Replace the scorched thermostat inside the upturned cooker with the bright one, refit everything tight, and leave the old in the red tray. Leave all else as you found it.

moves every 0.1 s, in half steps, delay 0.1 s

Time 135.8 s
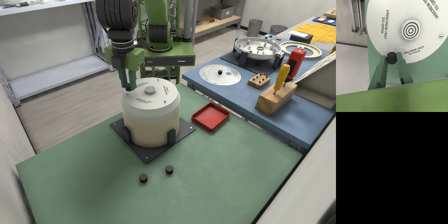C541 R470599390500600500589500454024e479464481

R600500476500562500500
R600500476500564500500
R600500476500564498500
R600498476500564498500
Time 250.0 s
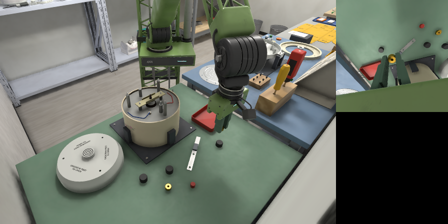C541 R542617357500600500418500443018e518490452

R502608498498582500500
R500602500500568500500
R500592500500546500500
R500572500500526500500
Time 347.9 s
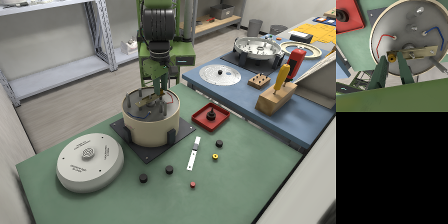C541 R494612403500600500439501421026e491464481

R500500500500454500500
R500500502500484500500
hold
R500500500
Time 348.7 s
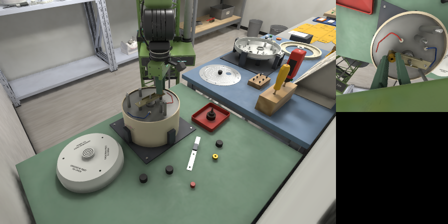C541 R494612403500600500472501404018e491464481

hold
hold
R500500500500506500500
R500500500500536500500
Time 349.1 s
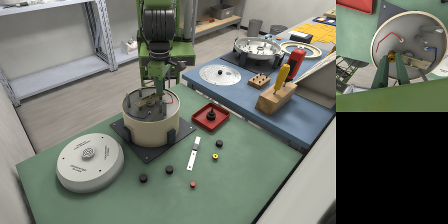C541 R494612403500600500471501404017e491464481

R500500500500566500500
R500500500500580500500
R500500500500582500500
R500500500500582500500
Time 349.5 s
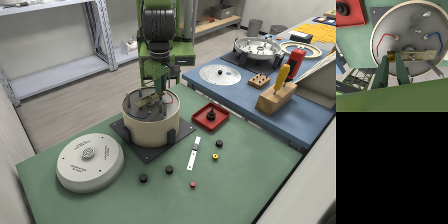C541 R494612403500600500435501424017e491464481

R500500500500580500500
R500500502500580500500
R500500502500580500500
R500500502500578500500
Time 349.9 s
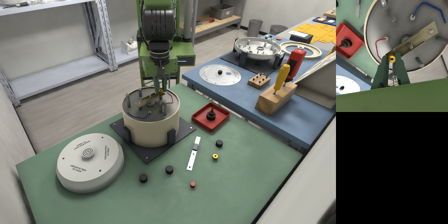C541 R494612403500600500403500475017e491464481

R500500500500578500500
R500500502500580500500
R500500502500580500500
R500500502500578500500
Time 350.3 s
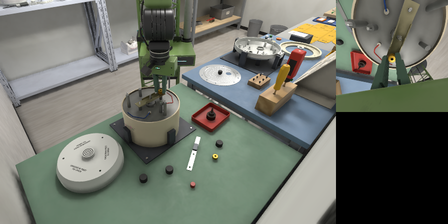C541 R494612403500600500406500535017e491464481

R502500500500578500500
R502500500500580500500
R502500500500580500500
R500500500500580500500
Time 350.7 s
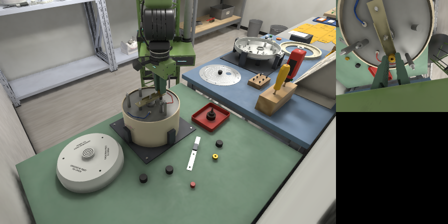C541 R494612403500600500442500581017e491464481

R500500500500580500500
R500500500500480500500
hold
hold
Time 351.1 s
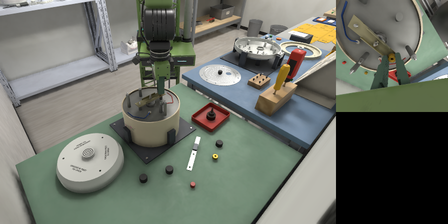C541 R494612403500600500475500597017e491464481

hold
hold
R500500500500520500500
R500500500500542500500
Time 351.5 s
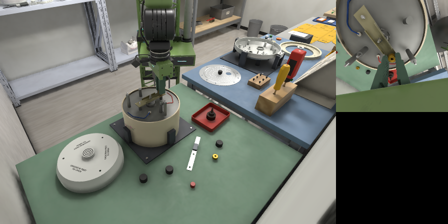C541 R494612403500600500461500592017e491464481

R500500500500552500500
R500500500500554500500
R500500500500556500500
R500500500500556500500
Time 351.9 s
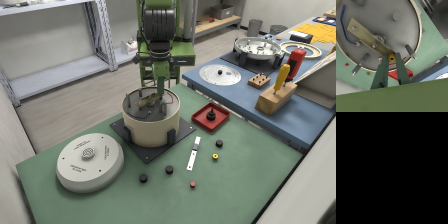C541 R494612403500600500493500600018e492464481

R500500500500554500500
R500500500500554500500
R500500500498554500500
R500500500498550500500
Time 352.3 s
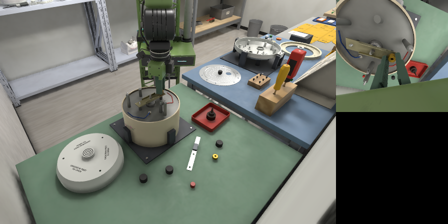C541 R494612403500600500534500594018e491464481

R500500500500530500500
hold
hold
R500500500500502500510
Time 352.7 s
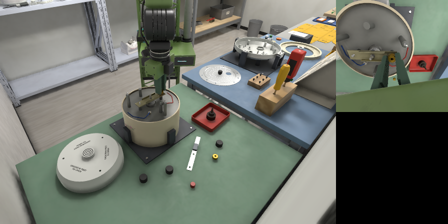C541 R494612403499600500554500584017e492464481

R500500500500502500508
hold
hold
hold
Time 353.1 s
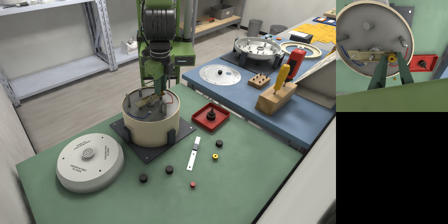C541 R494612403499600500555500584025e492464481

hold
R500476500
R506454495500496500500
R526448477500478498500
R552458451500458500500
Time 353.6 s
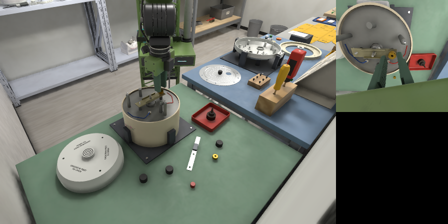C541 R495607403500600500554500584025e492462484

R572478431500440500500
R583492420500430500500
R586502413500426500500
R589502417500426500500
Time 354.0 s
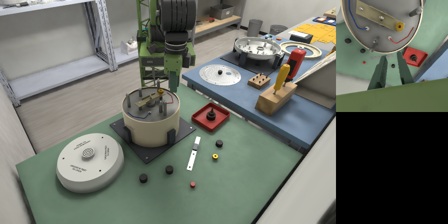C541 R509601389500600500515500599025e499466479

R589502417500426500500
R587506417500424498500
R581520422500420498500
R572536431498416500500
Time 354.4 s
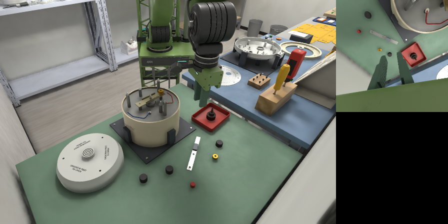C541 R528602371500600501459499591025e509476466

R559560444498416500500
R542578460500416498500
R524598476500418498500
R511612489498422500500
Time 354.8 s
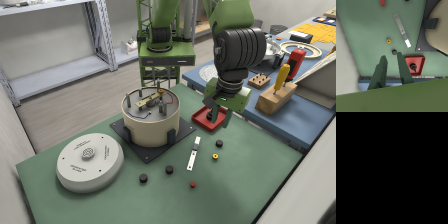C541 R541614358500600501412500548025e518489453

R502608496498438500500
R500596498500458500500
R498576500500478500500
R500554502
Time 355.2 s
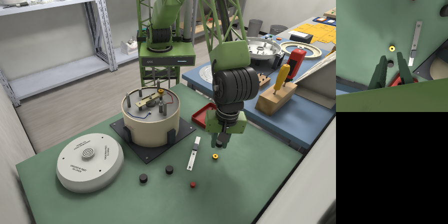C541 R543637357500600500400500503025e521500443

R500528500
R500514500
hold
R500502500
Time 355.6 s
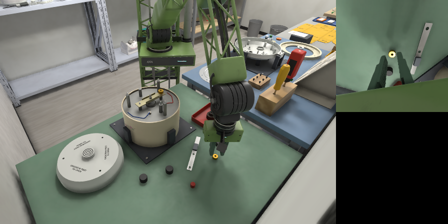C541 R543645357500600500400500500025e522504440

hold
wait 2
R500510500
R500518500
R500522500
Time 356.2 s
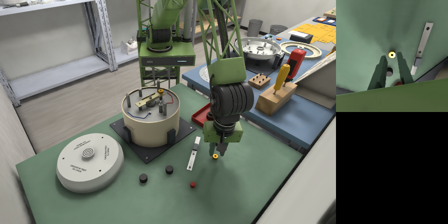C541 R543646357500600500400500500025e522505440

R500516500
R500512500
R500508500
R500506500
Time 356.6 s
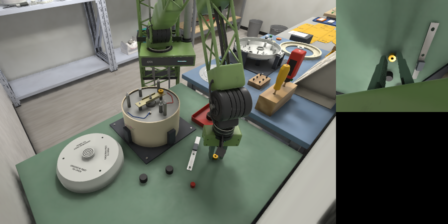C541 R543650357500600500400500500025e522507438

hold
hold
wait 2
R500500500500500500484
hold
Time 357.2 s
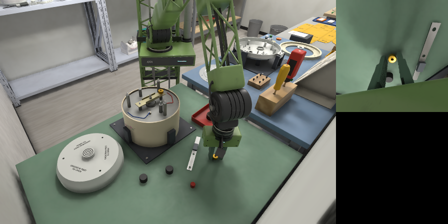C541 R543650357500600500400500500025e522507438

hold
hold
hold
hold
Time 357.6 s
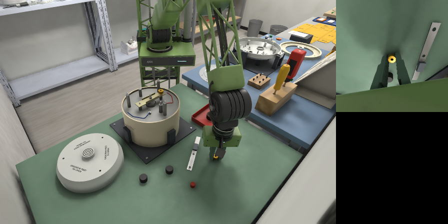C541 R543650357500600500400500500018e522507438

hold
hold
R500470502
R500436500500494498500
R498404500500470498500
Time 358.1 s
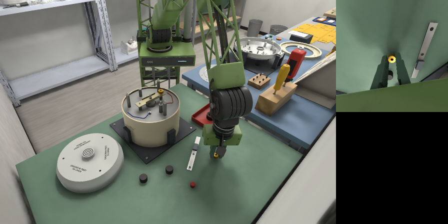C541 R543646357500600500400500500018e522506439

R498396500500446500500
R500388502500430502500
R498390502500422500500
R488404505502420500500
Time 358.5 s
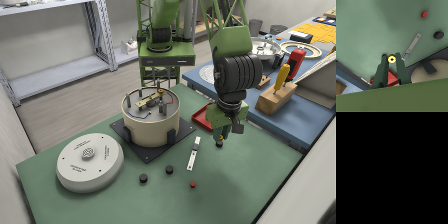C541 R543623357500600500409500458018e520494448

R479414508500422500500
R467432513500424500500
R456446520500426500500
R446460525500426500500
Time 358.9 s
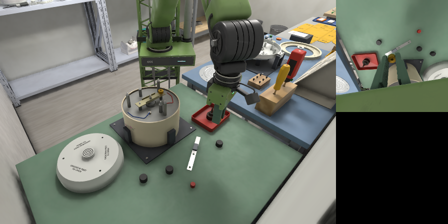C541 R537605359500600500448500415018e515485456

R435472530500428502500
R425482533500428502500
R421492538500430500500
R415496540500432500500
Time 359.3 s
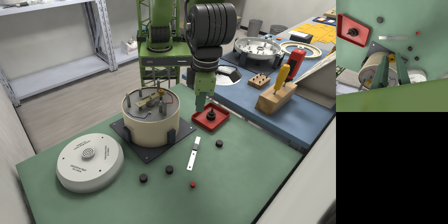C541 R522600366500600500500500400018e507478463

R413500540500432502500
R415500538502432502500
R415500538502432500500
R413500538500432500500
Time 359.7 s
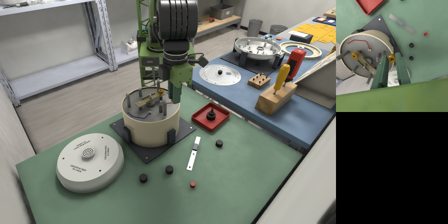C541 R503600375500600500550500413018e497472469

R413498540500432500500
R415502540500432502500
R415506538500432502500
R429514533500444500500
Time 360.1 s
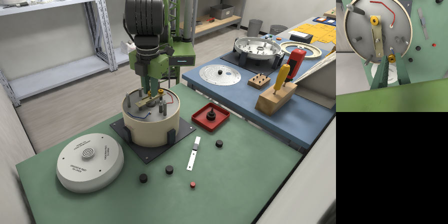C541 R484600384500600500586500449018e487468475

R458530520500466500500
R483540508500484502500
R494536503500494502500
R498526500
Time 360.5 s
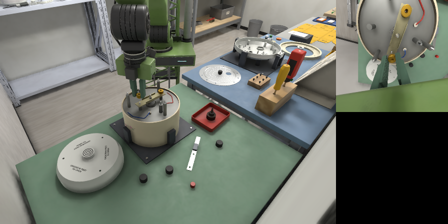C541 R476607387500600500596500470018e482468475

R500516500
R500508500
hold
hold
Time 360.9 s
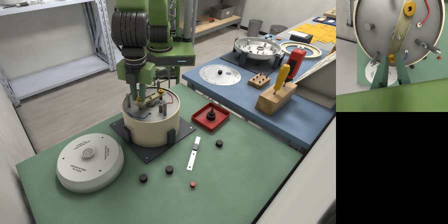C541 R476610387500600500596500470018e482469473

R500500500
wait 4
R502502500
R502504500
R500508500
R500508500
R500508500
